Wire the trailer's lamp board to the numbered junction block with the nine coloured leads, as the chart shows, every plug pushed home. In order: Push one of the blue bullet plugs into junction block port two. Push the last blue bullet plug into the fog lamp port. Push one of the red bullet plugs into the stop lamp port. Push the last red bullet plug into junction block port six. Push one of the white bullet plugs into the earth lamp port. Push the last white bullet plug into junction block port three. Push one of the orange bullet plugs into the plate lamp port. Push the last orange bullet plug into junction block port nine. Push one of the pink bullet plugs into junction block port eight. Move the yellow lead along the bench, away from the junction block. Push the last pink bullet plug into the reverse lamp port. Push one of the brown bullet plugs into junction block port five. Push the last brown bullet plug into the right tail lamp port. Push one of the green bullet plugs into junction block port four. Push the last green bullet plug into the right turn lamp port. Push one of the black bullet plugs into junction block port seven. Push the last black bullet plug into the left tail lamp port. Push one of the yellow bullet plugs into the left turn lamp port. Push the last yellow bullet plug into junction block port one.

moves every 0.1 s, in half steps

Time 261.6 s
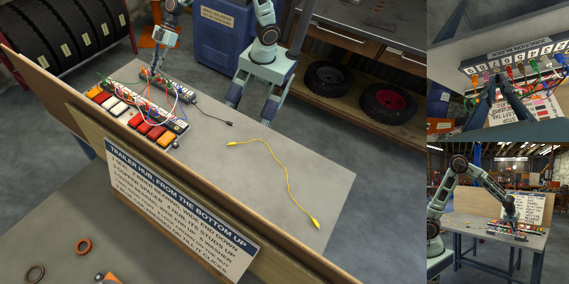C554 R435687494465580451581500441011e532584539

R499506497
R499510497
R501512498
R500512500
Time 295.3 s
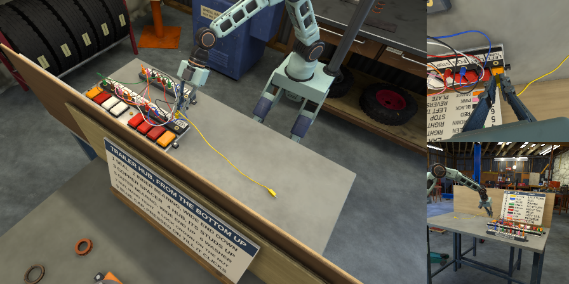C554 R470679419465581453584506446011e569591489

R491542496485518490500
R493542496e483514493
R494536498
R497520498500500500500
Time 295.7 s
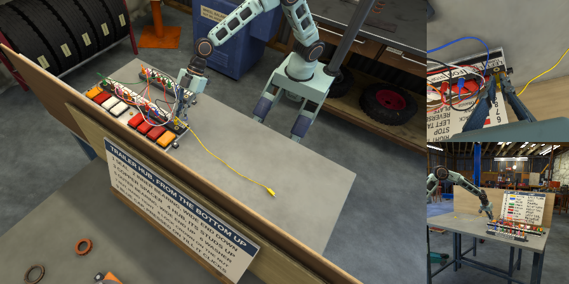C554 R469687418465580451581500441011e565594488

hold
hold
hold
R501500498
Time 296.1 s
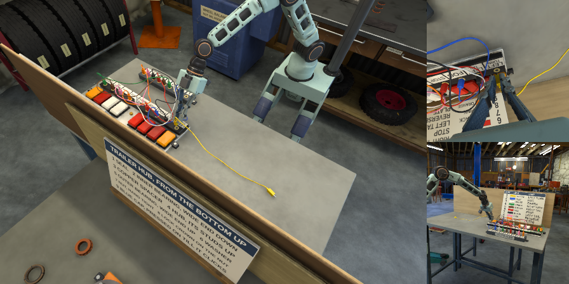C554 R469687418465580451581500441011e564594488

hold
R500500500
hold
hold
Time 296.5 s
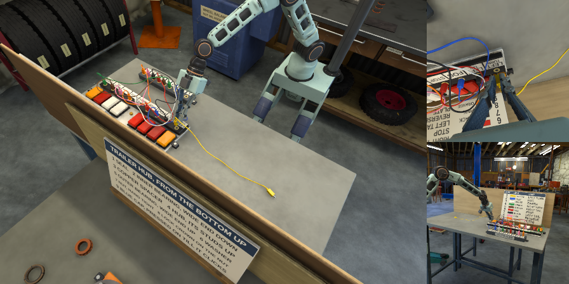C554 R469687418465580451581500441011e564594488

hold
hold
R500504500
R501508498
R499510497
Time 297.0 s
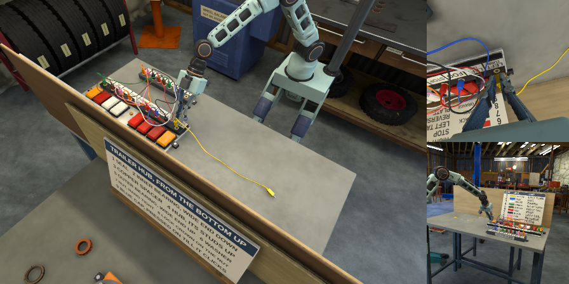C554 R469688418465580451581500441011e564594488

R498510499
R500512500
R502512501
R502512501
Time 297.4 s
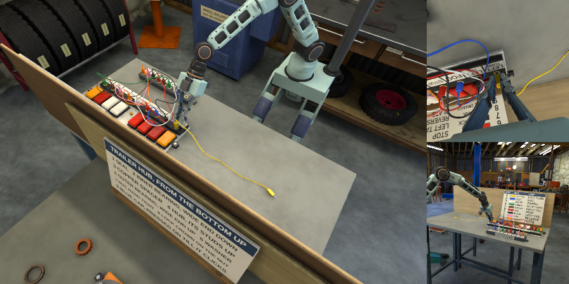C554 R469690418464580451581500441011e563595488

R502516501502500497500
R502518501
R503522502503500495500
R505526503
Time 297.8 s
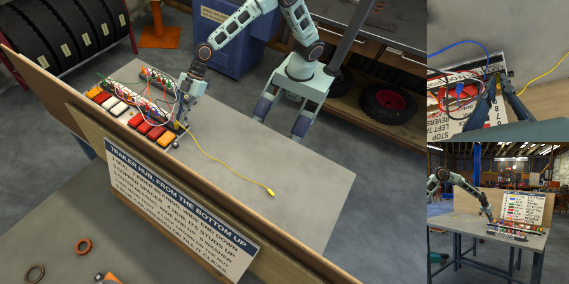C554 R469691418465580451581500441011e563595488

R505530503504500493500
R505534503
R507538504507500493500
R508538506507500493500
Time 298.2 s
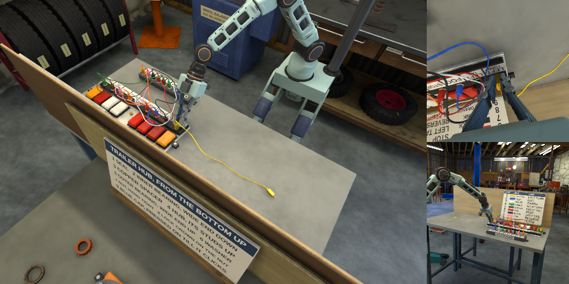C554 R469692418465580451581499441011e562596488

R508540506508500491500
R510544507509498490500
R510550507
R511554505509498490500
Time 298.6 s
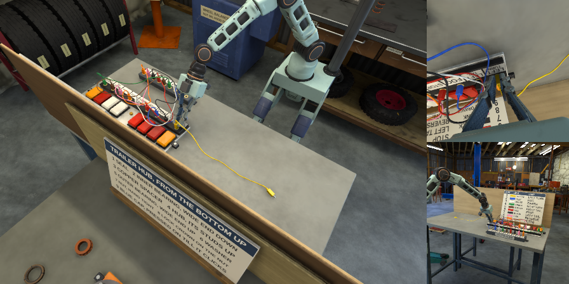C554 R469692418465580451581499441011e562596487

R513558506511500488500
R513564506
R497506498500500500500
hold
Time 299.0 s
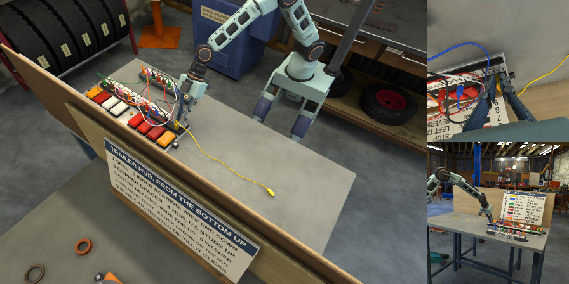C554 R469692418464580451580500441011e562596488

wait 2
R497506498
hold
R497504498
R497500498
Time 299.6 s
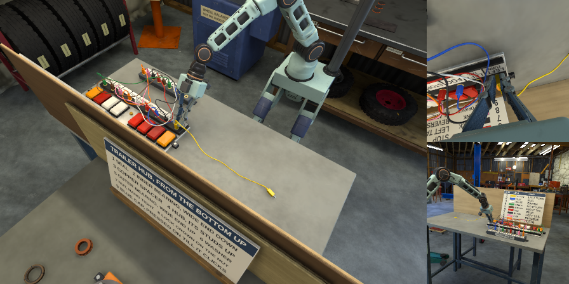C554 R469692418465580451581499441011e562596488

R497498498
R497498498500500500500
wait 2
R500500500500500500500
hold
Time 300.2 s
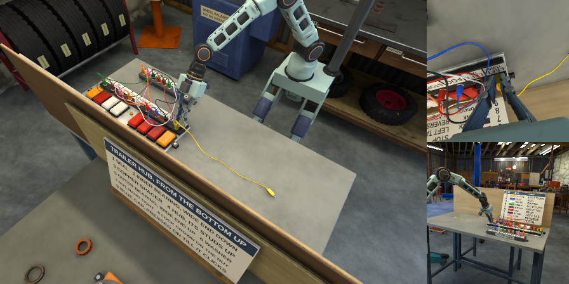C554 R469692418465581452581499441011e562596487

hold
hold
R500500500500500500516
hold
hold
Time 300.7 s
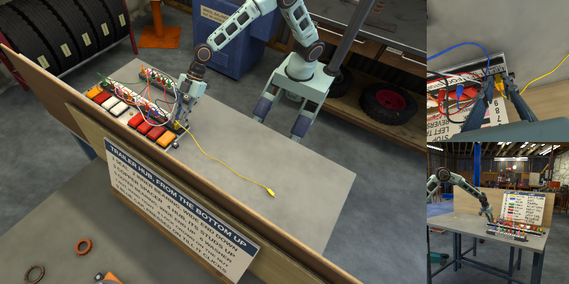C554 R469692418465581452581499441028e562596487

hold
hold
hold
R504478508
R510456514
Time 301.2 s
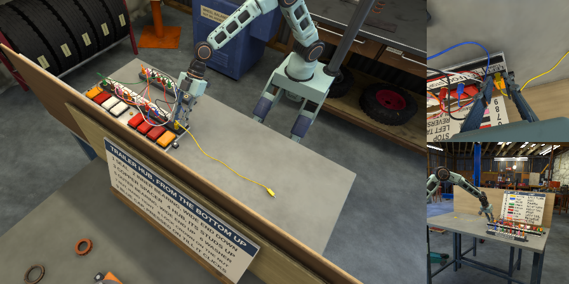C554 R469689419465581452581499441028e563595488

R515440520499506494500
R519438518499512487500
R525438512500516478500
R533444501502520472500
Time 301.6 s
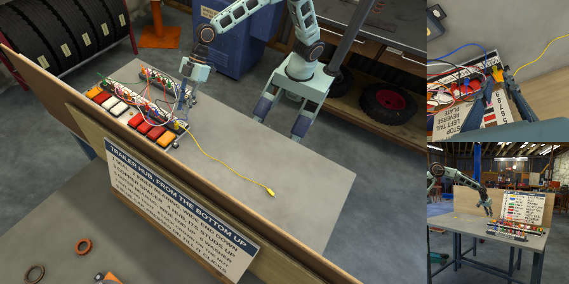C554 R474675422471584455574490433028e570590489

R542458485502524472500
R548470472500524471500
R550478461500524471500
R548488458500522471500
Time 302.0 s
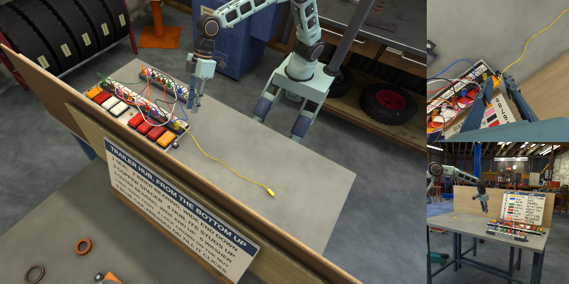C554 R485669416482590459556476421028e574589485

R549494453500522471500
R549498453501524469500
R549502453500524471500
R546502454499522473500
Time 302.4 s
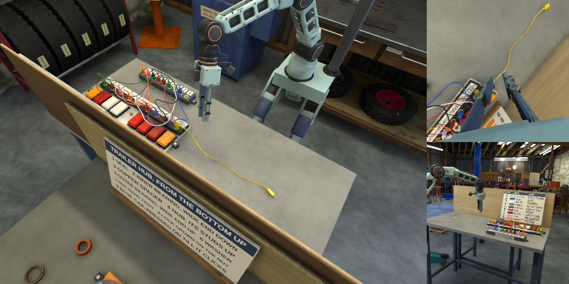C554 R496668405495592462535466413028e573592478

R546502454500522471500
R545504451500524471500
R545506451500524471500
R544506453499522470500
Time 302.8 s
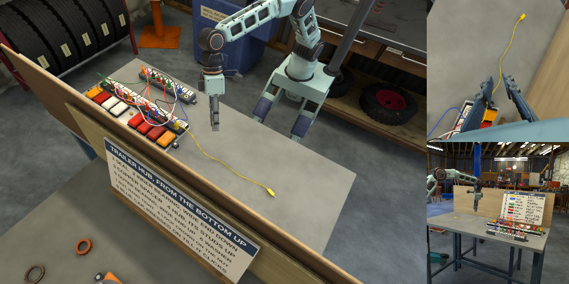C554 R506669395509592462510461408028e571597472

R544508453499522470500
R544510453499522473500
R545508451500524471500
R545508451500524471500
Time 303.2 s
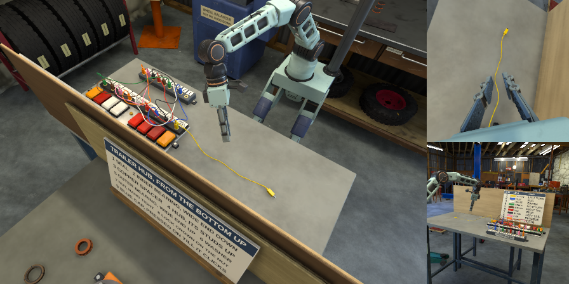C554 R516671384522589460485462409028e569601467

R544512453499522473500
R546512454499522473500
R546514454499524470500
R546514454499524470500
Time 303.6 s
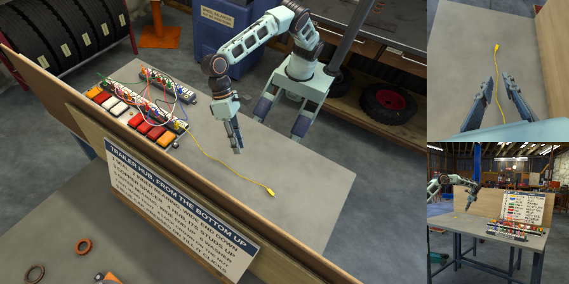C554 R526674374533583454461468414028e568605463

R544516457500524471500
R545518455500524471500
R545524455500524471500
R542530459499522473500
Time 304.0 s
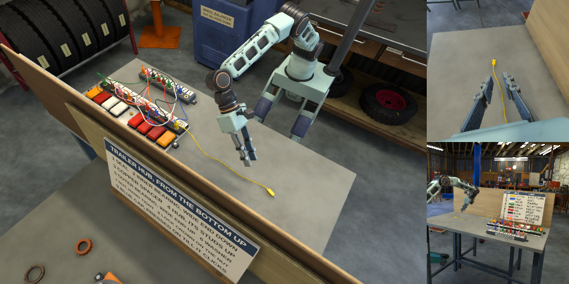C554 R536678364542575448441479422028e568608460

R540536462499522473500
R536540469499524473500
R532546474499522473500
R528546480500520476500
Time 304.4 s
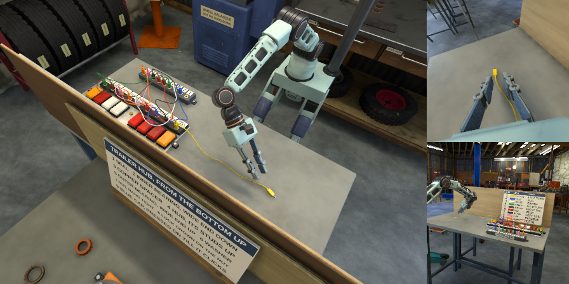C554 R543688357547565441425493434028e567610458

R520542485501516481500
R515530488501510488500
R508518496
R503506499
